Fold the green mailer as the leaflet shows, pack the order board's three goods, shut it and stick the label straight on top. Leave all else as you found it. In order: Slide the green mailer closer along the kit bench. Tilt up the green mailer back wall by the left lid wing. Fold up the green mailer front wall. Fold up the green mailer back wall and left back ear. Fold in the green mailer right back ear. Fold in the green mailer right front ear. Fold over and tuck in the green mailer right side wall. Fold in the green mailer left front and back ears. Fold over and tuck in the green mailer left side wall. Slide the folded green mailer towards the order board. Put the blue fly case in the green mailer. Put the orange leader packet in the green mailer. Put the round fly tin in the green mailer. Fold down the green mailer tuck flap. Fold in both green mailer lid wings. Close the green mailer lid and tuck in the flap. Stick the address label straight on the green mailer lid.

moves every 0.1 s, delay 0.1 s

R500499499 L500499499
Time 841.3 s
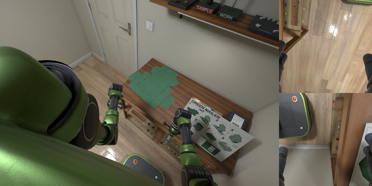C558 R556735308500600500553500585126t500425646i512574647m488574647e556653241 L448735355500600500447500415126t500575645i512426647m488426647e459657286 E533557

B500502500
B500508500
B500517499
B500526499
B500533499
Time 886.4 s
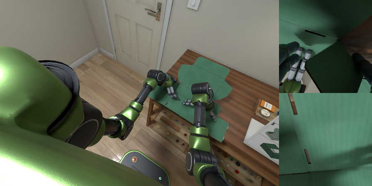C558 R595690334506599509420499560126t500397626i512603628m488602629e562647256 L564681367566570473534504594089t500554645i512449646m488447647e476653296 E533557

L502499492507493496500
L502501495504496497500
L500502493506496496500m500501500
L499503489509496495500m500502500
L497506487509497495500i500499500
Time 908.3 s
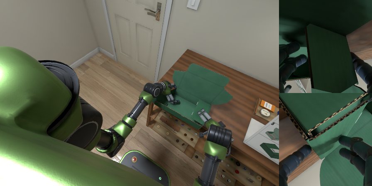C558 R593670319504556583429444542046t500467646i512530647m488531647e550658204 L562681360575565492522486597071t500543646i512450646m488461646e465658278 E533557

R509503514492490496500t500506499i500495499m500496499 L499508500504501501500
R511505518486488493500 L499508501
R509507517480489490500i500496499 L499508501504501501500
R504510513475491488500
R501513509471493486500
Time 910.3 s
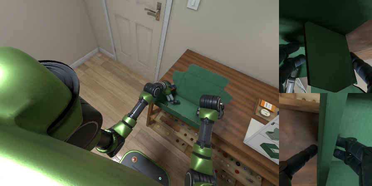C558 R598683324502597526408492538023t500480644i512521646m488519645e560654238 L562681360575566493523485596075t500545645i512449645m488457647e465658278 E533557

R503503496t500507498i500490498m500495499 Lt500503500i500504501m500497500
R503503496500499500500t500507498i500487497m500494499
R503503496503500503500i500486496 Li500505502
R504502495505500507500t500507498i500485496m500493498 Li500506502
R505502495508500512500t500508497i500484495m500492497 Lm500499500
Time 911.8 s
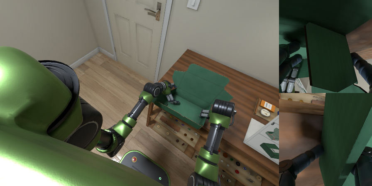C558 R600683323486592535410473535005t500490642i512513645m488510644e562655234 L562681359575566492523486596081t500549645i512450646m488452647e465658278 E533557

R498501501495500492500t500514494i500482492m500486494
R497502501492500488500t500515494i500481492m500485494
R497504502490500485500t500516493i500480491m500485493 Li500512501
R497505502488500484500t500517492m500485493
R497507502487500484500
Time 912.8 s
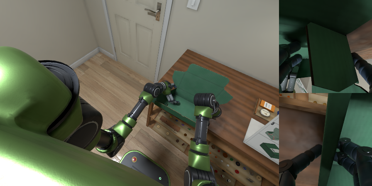C558 R599683324513598516408506538003t500488643i512511644m488507643e559654241 L562681360575566492523485596080t500549645i512451647m488452647e466658278 E533557

Li500512501
Li500513501
hold
Rt500516492i500486494m500491496
R500506500t500504498i500496499m500498499
R500505500500499500500t500499500i500501500m500501500
R500503500501499500500t500498500i500502500m500502500
R500500499505499500500t500499500i500501500m500501500 Li500513500
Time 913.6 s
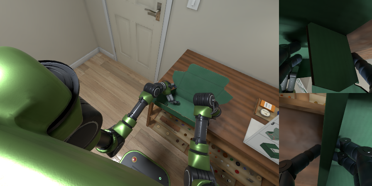C558 R599684324513598516408507538006t500487643i512512645m488508643e559654241 L562681360575565492523485596080t500549645i512451647m488452647e465658278 E533557

R500495498512500500500t500499500i500502500m500502500
R500492498516500500500t500495501i500506501m500508502 Li500514500
R500493498514500500500t500492502i500508502m500511503
Ri500507502m500510503
Ri500504501
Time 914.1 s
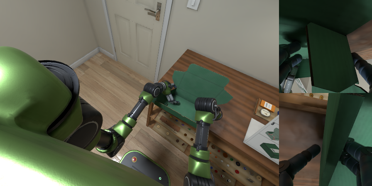C558 R599682323513595529407501537018t500481644i512518645m488515644e558656234 L562681359575566492523486596080t500549645i512451646m488452647e465658278 E533557

Rm500503501 L499508502504500500500i500514501
hold
Rm500501500
Rm500501500
hold
Li500515501
R501501500
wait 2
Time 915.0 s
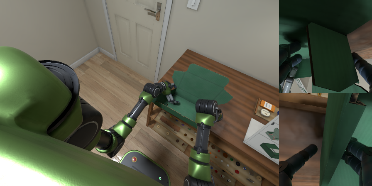C558 R599682323513594532407500537027t500477645i512522646m488522646e558656232 L562681359575565492523485596080t500549645i512451647m488452647e465658278 E533557

R500501500
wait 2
R500483500502500499500t500499500i500501500m500501500
R500466500503500499500
R500451500503500499500t500499500
R498450500502498499500
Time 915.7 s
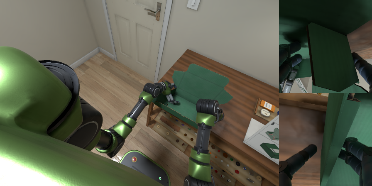C558 R599678323513593533407500537029t500477645i512523646m488522646e558656232 L562681359575565492523485596080t500549645i512451647m488452647e465658278 E533557

R490463501500489499500
R482479502500478498500
R477494502499473497500 Li500515500
R478502502500474497500
R485508502500482498500
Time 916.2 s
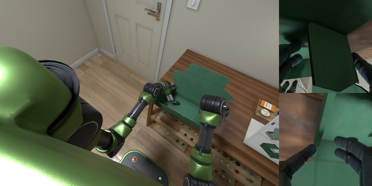C558 R594664323509593536402502520029t500476645i512523646m488523646e557656233 L562681359575565492523485596080t500549645i512452647m488452647e465658278 E533557

R492513501
R497514501 Li500511501
R499513500 Li500510501
R500510500
Rt500497501 Li500509501
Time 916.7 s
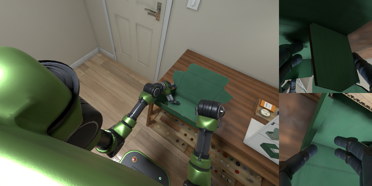C558 R590668324505592538400504504027t500478645i512523646m488523646e556657229 L562681360575565493523485596078t500549645i512455647m488452647e465658278 E533557

Li500508501
Rt500495501
Li500507501
Rt500494502 Li500506501
Rt500493502
Rt500492502 Li500505501
R502505499t500492502
R503509499t500492502 Li500504501
R504510498t500491502
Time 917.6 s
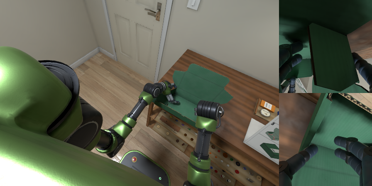C558 R590669324505592538400504504027t500479645i512523646m488523646e556657228 L562681360575565493523484596078t500549645i512455647m488452647e465658278 E533557

R504510498 Li500503501
Rt500490503
Rt500489503 Li500502501
Rt500488503
Rt500487503
Li500501500
Rt500486503
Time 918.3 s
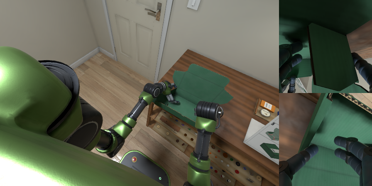C558 R591670324506592538400505504026t500479645i512523646m488523646e557657227 L562681360576565493522484596079t500549645i512454647m488452647e466658278 E533557

R503506498t500485503 Li500500501
R502496499 Li500500501
R501486502t500484503
R500484505498498502500 Li500499501
R499486508498492501500
R495495511495480500500
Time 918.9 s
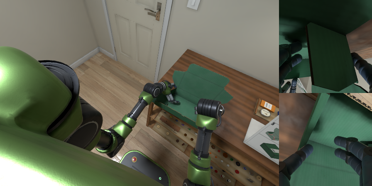C558 R590666325504593537400503502038t500467647i512523646m488523646e556657229 L562681360575565493522484596079t500549645i512453646m488452647e465658278 E533557

R492501515492468500500t500503499 Li500499501
R490506518489457500500t500510498
R490509518487451500500t500511498 Li500498501
R491511517488451500500t500508499
R492513515490456499500 L499509499
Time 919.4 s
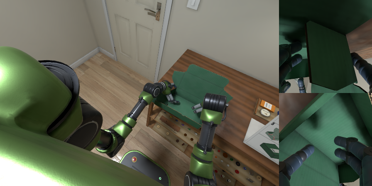C558 R586668330489597522411500454032t500473646i512523646m488523646e559655236 L562681360575565493523484596079t500549645i512453646m488452647e465658278 E533557

R495516511493468500500 Li500498501
R497520507496480500500
R498528503498490500500 Li500497501
R499535500 L498508500502500501500t500504500i500493501m500496500
R500536499 L494504505498499504500t500512500i500483500m500488500
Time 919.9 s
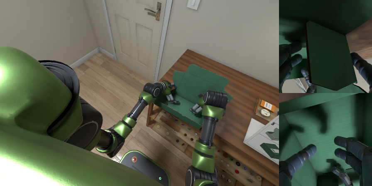C558 R584676334484598508434495425030t500476646i512523646m488523646e561654240 L562681360575565493523484596079t500549645i512453646m488452647e465658278 E533557

R500532499 L487499511493498507500t500503500i500490500m500497500
R500525500 L476495517490498508500t500503500i500486499m500497500
R499519499 L467490522491499507500i500489499
R498517498 L459483522491498505500i500497500
Rt500497501i500499501 L457480520492498504500t500501500i500504500
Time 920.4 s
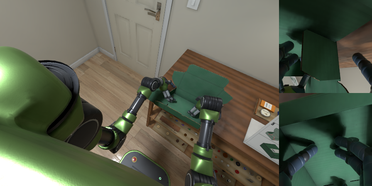C558 R584684334485598509434497425028t500478645i512524646m488523646e560655237 L554679365570570487521496598097t500556645i512439647m488445647e467657282 E533557

L467485513494498503500i500506500
Rt500498501i500501502 L482491507
Rt500502500i500499501m500497499
Rt500505499i500496500m500495499
Rt500507499i500495500m500494499
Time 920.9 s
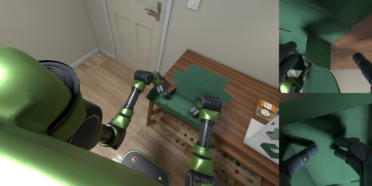C558 R585684335485598509434497425027t500478644i512524645m488521646e560655237 L544675369569571484519503598095t500556646i512444647m488445647e467657285 E533557

Rt500507499i500493500m500495499
Ri500493500
L497500501500499501500t500496500i500504500m500503500
Rt500501500i500495501m500501500 L479501503503498510500t500488500i500512500m500511500
Rt500499501i500496502m500503501 L458501504505496519500i500512500m500511500
